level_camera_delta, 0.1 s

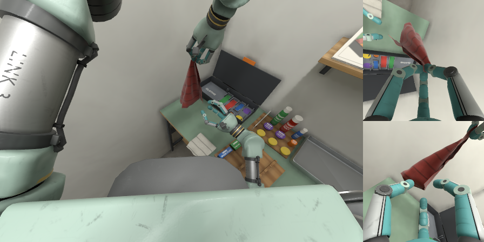R 127 470 389, -69 -7 72, 71 -31 64, 47, tips 0 -31 147, 27 16 146, -27 16 146. L 59 271 470, -23 91 35, -97 -23 -4, 0, tips 0 9 145, 4 -5 144, -6 -3 144. Base. Head -3 56. Camera 1491, 0 83 55, 100 0 0

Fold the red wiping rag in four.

R488499511504506495500t500500500i500500500m499501500 L501500500500500500526t500477485i474517477m527514477 B500500500
